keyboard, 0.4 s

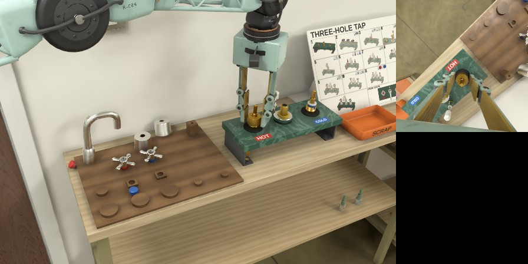R 164 604 948, 2 100 2, -90 1 44, 47. Camera 720, 0 57 82, 100 -1 0

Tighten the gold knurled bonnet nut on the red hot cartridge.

> r1 k1 q35 l1
